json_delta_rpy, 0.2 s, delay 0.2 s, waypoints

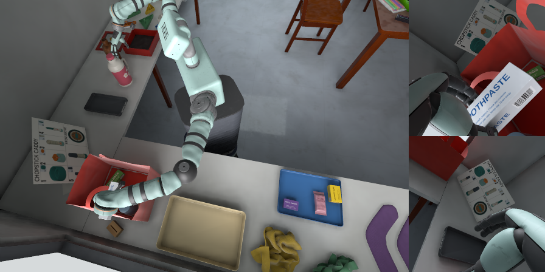R 373 -352 383, 0 0 -100, 84 54 0, 73, tips 13 -4 105, 18 82 106, 4 82 105. L 592 448 317, 0 0 -100, -86 50 0, 35, tips 12 -14 105, 17 -61 105, 3 -62 105. Base. Camera 174 707 1183, -8 -42 -91, -94 33 -7

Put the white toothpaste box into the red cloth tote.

{"right": {"position": {"x": -0.5, "y": 0.5, "z": 0.3}, "rotation": {"roll": -0.1, "pitch": 0.1, "yaw": -0.6}, "thumb": {"thumb_x": 0.0, "thumb_y": 0.2, "thumb_z": 0.0}, "index": {"index_x": -0.2, "index_y": 0.1, "index_z": 0.3}, "middle": {"middle_x": -0.9, "middle_y": -0.3, "middle_z": 0.0}}, "left": {"position": {"x": -0.6, "y": 0.3, "z": 0.3}, "rotation": {"roll": 0.0, "pitch": -0.1, "yaw": 0.0}, "grip": 0.26, "thumb": {"thumb_x": 1.2, "thumb_y": -10.0, "thumb_z": -2.0}, "index": {"index_x": -0.3, "index_y": 8.4, "index_z": -1.7}, "middle": {"middle_x": 0.3, "middle_y": 2.8, "middle_z": -1.4}}, "base": {"forward": 23.9, "left": -12.1, "turn_left": -8.7}}
